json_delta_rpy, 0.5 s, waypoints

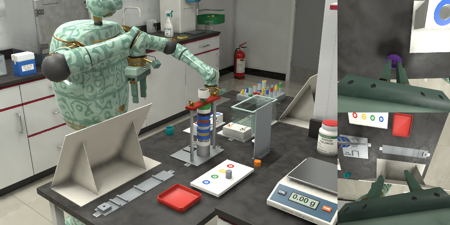R 387 -283 346, 1 1 -100, 0 -100 -1, 56. L 443 476 26, 0 -1 -100, -58 -82 1, 14. Base. Camera 1000 -1520 794, -35 87 -35, 93 36 -3

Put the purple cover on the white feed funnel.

{"right": {"position": {"x": -10.9, "y": -17.7, "z": -5.6}, "rotation": {"roll": -0.3, "pitch": 0.5, "yaw": 0.0}}, "left": {"position": {"x": 0.1, "y": 0.3, "z": 0.0}, "grip": 0.00}, "base": {"forward": 0.2, "left": -0.1, "turn_left": 0.0}}
